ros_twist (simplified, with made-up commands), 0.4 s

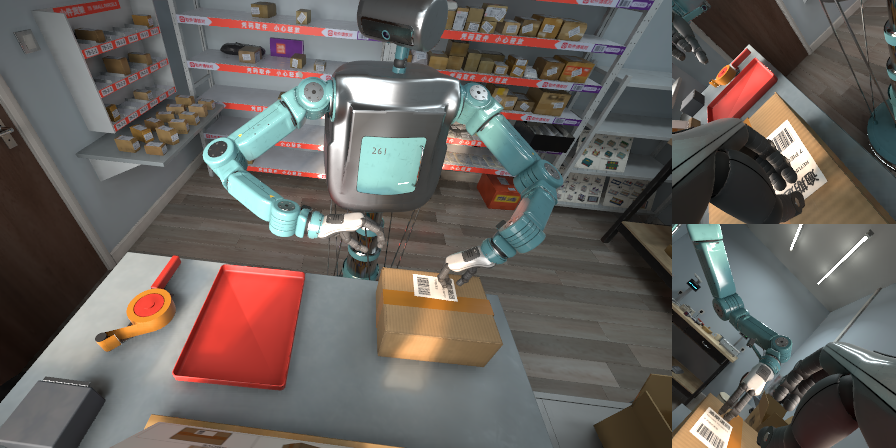R 416 -109 267, 14 69 -71, 14 70 70, 30, tips 15 24 125, 21 69 125, 4 69 125. L 455 132 151, 2 12 -99, 17 98 12, 12, tips 16 -35 123, 21 -60 124, 4 -63 124. Base. Camera 942 -283 797, -75 12 -66, 10 99 6

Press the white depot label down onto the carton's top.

right_twist: {linear: {x: 0.000, y: 0.000, z: 0.000}, angular: {x: 0.00, y: 0.00, z: 0.00}}
right_gripper: {position: 0.030}
right_thumb: {thumb_x: 0.000, thumb_y: 0.000, thumb_z: 0.000}
right_index: {index_x: 0.000, index_y: 0.000, index_z: 0.000}
right_middle: {middle_x: 0.000, middle_y: 0.000, middle_z: 0.000}
left_twist: {linear: {x: -0.012, y: 0.010, z: -0.032}, angular: {x: 0.00, y: 0.00, z: 0.00}}
left_gripper: {position: 0.020}
left_thumb: {thumb_x: 0.000, thumb_y: 0.000, thumb_z: 0.000}
left_index: {index_x: 0.000, index_y: 0.000, index_z: 0.000}
left_middle: {middle_x: 0.000, middle_y: 0.000, middle_z: 0.000}
cmd_vel: {linear: {x: 0.000, y: 0.000}, angular: {z: 0.000}}
